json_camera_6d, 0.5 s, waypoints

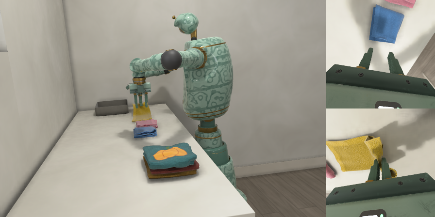R -162 -31 2041, 9 99 13, -14 -11 98, 8. L -117 -16 1508, 6 97 21, 99 -9 13, 41. Base. Camera 1282, -6 -97 -22
{"right": {"position": [-0.162, -0.031, 2.041], "rotation": [-0.986, 0.109, -0.126, -0.138, -0.113, 0.984], "gripper": 0.008}, "left": {"position": [-0.117, -0.016, 1.508], "rotation": [-0.142, -0.204, 0.969, 0.988, -0.091, 0.126], "gripper": 0.041}, "base": [0.000, 0.000, 0.000]}

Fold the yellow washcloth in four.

{"right": {"position": [-0.159, -0.042, 1.987], "rotation": [-0.987, 0.109, -0.115, -0.136, -0.206, 0.969], "gripper": 0.004}, "left": {"position": [-0.117, -0.016, 1.508], "rotation": [-0.142, -0.204, 0.969, 0.988, -0.091, 0.126], "gripper": 0.041}, "base": [0.000, 0.000, 0.000]}
